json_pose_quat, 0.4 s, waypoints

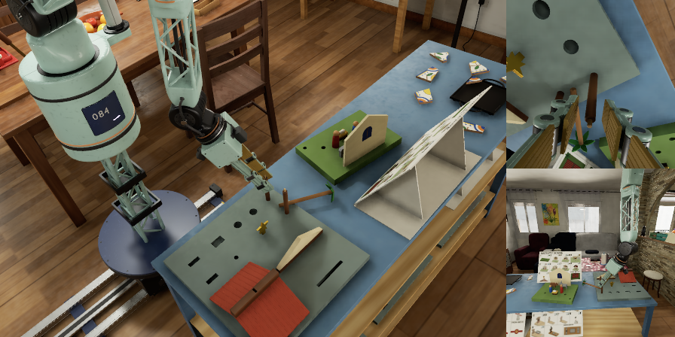R 680 185 112, 33 36 -88, -74 67 0, 37. Camera 1349 -369 1064, -55 43 -72, 70 71 -11
{"arm": {"position": [0.680, 0.185, 0.112], "rotation": [0.228, -0.391, 0.886, 0.100], "gripper": 0.037}}

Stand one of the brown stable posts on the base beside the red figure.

{"arm": {"position": [0.680, 0.186, 0.110], "rotation": [0.229, -0.391, 0.886, 0.101]}}
